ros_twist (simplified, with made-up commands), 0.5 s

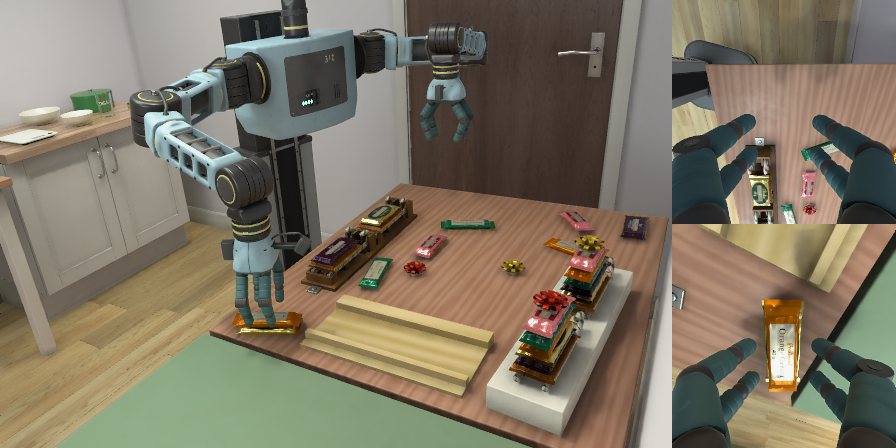R 504 -499 46, 0 0 -100, 64 -76 0, 51, tips 19 -34 131, 19 34 131, -19 34 131, -19 -33 131. L 403 140 170, 0 0 -100, 97 24 0, 53, tips 18 34 131, 19 -35 131, -19 -35 131, -19 34 131. Base. Camera 1193 -928 544, -69 60 -41, 68 72 -8

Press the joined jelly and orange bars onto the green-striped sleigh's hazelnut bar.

right_twist: {linear: {x: 0.000, y: 0.004, z: -0.020}, angular: {x: 0.01, y: 0.01, z: -0.02}}
right_gripper: {position: 0.042}
right_thumb: {thumb_x: 0.000, thumb_y: 0.011, thumb_z: -0.002}
right_index: {index_x: 0.000, index_y: -0.017, index_z: -0.002}
right_middle: {middle_x: 0.000, middle_y: -0.016, middle_z: -0.002}
right_ring: {ring_x: 0.000, ring_y: 0.016, ring_z: -0.002}
left_twist: {linear: {x: 0.000, y: 0.000, z: 0.000}, angular: {x: 0.00, y: 0.00, z: 0.00}}
left_gripper: {position: 0.053}
left_thumb: {thumb_x: 0.000, thumb_y: 0.000, thumb_z: 0.000}
left_index: {index_x: 0.000, index_y: 0.000, index_z: 0.000}
left_middle: {middle_x: 0.000, middle_y: 0.000, middle_z: 0.000}
left_ring: {ring_x: 0.000, ring_y: 0.000, ring_z: 0.000}
cmd_vel: {linear: {x: 0.000, y: 0.000}, angular: {z: 0.000}}
